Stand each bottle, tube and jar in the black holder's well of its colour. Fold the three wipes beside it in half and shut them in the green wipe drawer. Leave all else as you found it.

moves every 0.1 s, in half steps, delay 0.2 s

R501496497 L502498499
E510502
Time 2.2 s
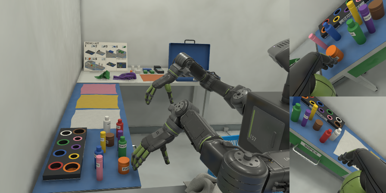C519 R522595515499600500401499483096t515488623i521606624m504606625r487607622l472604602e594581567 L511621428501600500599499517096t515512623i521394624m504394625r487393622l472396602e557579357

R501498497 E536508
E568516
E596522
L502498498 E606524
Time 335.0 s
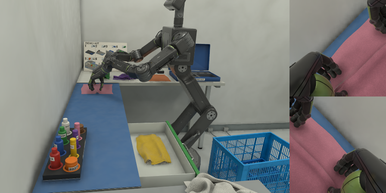C519 R415623690500600500407500463036t515521625i521572626m504572626r488573622l472575609e488580757 L422624648500600500600500496036t515479624i521428625m504427625r487426622l472425609e503578594

R502510500 L502512499
hold
hold
Rm500501500
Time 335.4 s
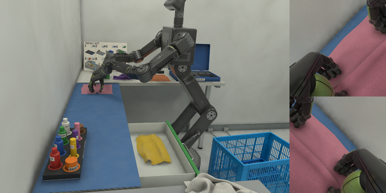C519 R415625690500600500407500463036t515521625i521572626m504572626r488573622l472575609e489581757 L422627649500600500600500496037t515479624i521428625m504427625r487426622l472425609e504580595

hold
Rt500511500i500494500m500489500r500489500l500489500 Lt500489500i500511500m500511500r500512500l500511500
L504500499t501495500i500502500m500501500r500506500l500506500
R504502501t500506499i500493499m500494499r500495500l500495500 Lt501489498i500505499m500502500r500506500l501505500
Rt500504499i500493499m500495499r500497500l500497500 Lt502484496i500507498m500503499r500505500l501504500
R506500500t500504499i500497499m500497499r500495500l500495500 L502500499
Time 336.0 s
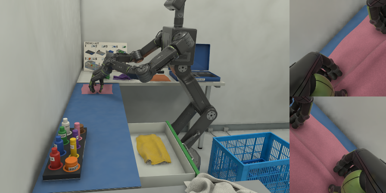C519 R415625690500600500407500463023t515529625i521568626m504566626r488565622l472566610e489581757 L422627649500600500600500496027t514475625i521433626m504433625r487434622l472432610e504580595

Rt501509498i500496499m500496499 L504500499t501491498
R506500501t501512497i500496499m500496499 L506498500i500503499l500502500
Ri500496499 L507498498t500498500i500502500m500503500r500501500l500502500
R504498501i500496499r500499500 Li500502500r500501500
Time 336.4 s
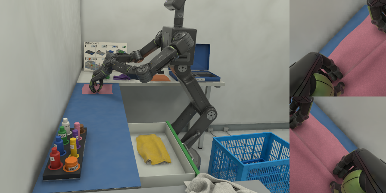C519 R416625690500600500407500463013t515535624i521563625m504562625r488560622l472561610e489582757 L422627649500600500600500496008t516460621i521440624m504435625r487439622l473436610e504580595

Rm500498500r500498500l500499500 Lt500498500i500502500m500503500r500502500l500502500
Rt500499500m500499500l500498500 L502498500500500498500t500497500i500503500m500503500r500503500l500502500
Rt499497501i500501501 Ll500502500
Rt499496502r500499500 Lm500503499r500502500l500502500
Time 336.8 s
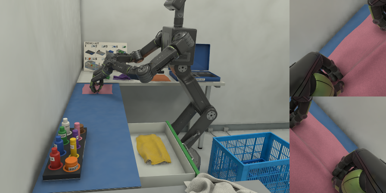C519 R416625690500600500407500463000t516543621i521558624m504559624r488558622l472560610e490582757 L423627648500600500600500496004t516459621i521442624m504437625r487440622l473438610e504580594

Rt499495502i500502501 Lt500499500m500502500r500502500l500503500
Rm500500501r500499500l500499500 Lt499501501r500502500
Rr500499500 Lt499503501i500501500
R502498499t500498501 Lt499504501r500502500l500501500
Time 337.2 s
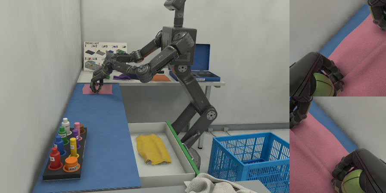C519 R416625690500600500407500463004t515539623i521559624m504559624r488556622l472558609e490582757 L423627649501600500600499496002t516458622i521442624m504440624r487443622l472441610e504580595

Rr500499500l501499500 Ll500501500
Lt500502501i500500501
Rr500499500 Lt500502501i500499501
Rt501503499i500498500m500499500 Lt500498500i500501500
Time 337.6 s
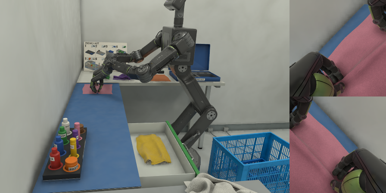C519 R416625690500600500407500463007t515537624i521560625m504558625r488555622l473557610e490582757 L423627649501600500600499496006t515462624i521443625m504441625r487445622l472443610e504580595

Rt501507497i500496499m500498499 L502500499t501492498i500504499m500502500r500501500l500501500
R502500499t501511497i500494499m500497499l500499500 Lt501489496i500505498m500503499
Rt501508497m500497499 Li500506498m500503499l500501500
Ri500497499 Lt501492497m500503499r500501500l500501500
Rt500503499i500496499m500498500r500499500l500499500 L504502499m500502500
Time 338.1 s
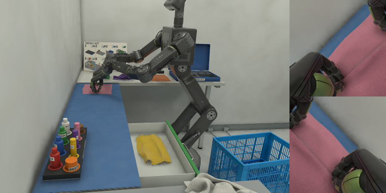C519 R416625690500600500407500463000t516545621i521557624m504556624r488554622l473556610e490582757 L423627649501600500600499496001t516459623i521443625m504443624r487446622l472444610e504580595

R502500500
R502500500
Rt501504499r500499500l500499500 L502502499500500500500
Rm500499500r500498500 Lt500492497
Ri499496499
Rl500499500
Ri500495498m500499499
R502498500t500503499 L504500499t500493498
R504494501i500496499m500499500 L504496499t500494498i499505499
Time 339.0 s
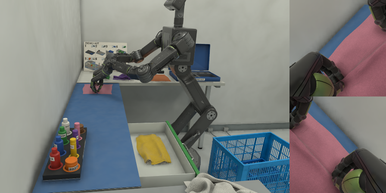C519 R416625690500600500407500463000t516546621i521556625m504553624r488552622l472554610e490582757 L423627648500600500600500496000t516459623i521443625m504444624r487447622l472445610e504580595

R504490501t500502499 L504490499l500501500
R504484499t500502500i499497499 L504486499r500501500
R504482499r500499500l500499500 L504482501
R504482499t500497503i500497501m500496501r500495500l500495500 L504482501t500495499
R504482499t500498502 L504482501
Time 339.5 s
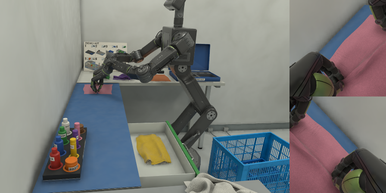C519 R417624690500600500407500463000t515545622i521556625m504553624r488552622l472554610e490581758 L423626648501600500600499496000t515459623i520444625m504444624r487447622l472446610e504580594

R504482499t500501501i500495500m500495500 L504484499
R502486499t500504500i500492498m500496499 L504486499r500501500l500501500
Rt500503500i500495499m500500499r500504500l500502500
Rt500501499l500504500
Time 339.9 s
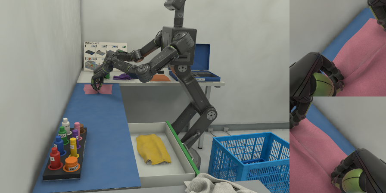C519 R417621690500600500407500463000t515543625i521554626m504550626r488547622l472549610e489580758 L424623649500600500600500496000t515458623i520444625m504444624r487448622l472446610e504579594

Rt500501499i499497499
hold
Rt500503499i500497499
Rt501504499i500498499
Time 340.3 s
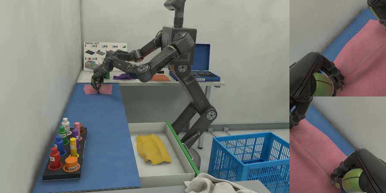C519 R417620690500600500407500463000t515542625i521552626m504550625r488551622l472552609e489580758 L424622649500600500600500496000t515458623i520444625m504444624r487449622l472447610e504579593

hold
hold
hold
hold
hold
Rt500504499
Ri501500500
hold
Ri500501500
Rt500503499
hold
hold
hold
Rt501504499
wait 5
Rt500504498
hold
hold
hold
